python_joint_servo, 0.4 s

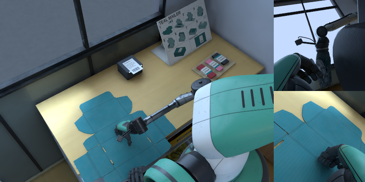R joints 64 15 -94 91 28 -71 88, 450 77 22, -9 9 -99, 100 3 -8, 77, tips 15 0 124, 21 93 125, 4 91 125, -12 94 122, -28 94 107. L joints -38 1 5 90 147 -69 -140, 258 125 6, 75 -58 -30, -36 2 -93, 37, tips 15 -22 124, 21 -73 125, 4 -75 125, -12 -75 122, -28 -77 109. Torso joints 301. Base. Camera -78 429 1205, 48 -40 -78, -65 -76 0
right.servo_j([1.112, 0.258, -1.634, 1.582, 0.485, -1.238, 1.540])
right.gripper.move(0.077)
right.move_thumb(0.015, 0.000, 0.124)
right.move_index(0.021, 0.093, 0.125)
right.move_middle(0.004, 0.091, 0.125)
right.move_ring(-0.012, 0.094, 0.122)
right.move_little(-0.028, 0.094, 0.107)
left.servo_j([-0.658, 0.009, 0.082, 1.569, 2.572, -1.204, -2.436])
left.gripper.move(0.037)
left.move_thumb(0.015, -0.022, 0.124)
left.move_index(0.021, -0.073, 0.125)
left.move_middle(0.004, -0.075, 0.125)
left.move_ring(-0.012, -0.075, 0.122)
left.move_little(-0.028, -0.077, 0.109)
torso.move(0.301)
base.move(0.000, 0.000, 0.000)

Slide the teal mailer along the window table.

right.servo_j([1.109, 0.261, -1.631, 1.590, 0.501, -1.247, 1.536])
right.gripper.move(0.076)
right.move_thumb(0.015, 0.001, 0.124)
right.move_middle(0.004, 0.089, 0.126)
right.move_little(-0.028, 0.096, 0.106)
left.servo_j([-0.648, 0.014, 0.083, 1.566, 2.570, -1.199, -2.428])
left.gripper.move(0.036)
left.move_index(0.021, -0.072, 0.125)
left.move_middle(0.004, -0.073, 0.125)
left.move_ring(-0.012, -0.072, 0.122)
left.move_little(-0.027, -0.074, 0.109)
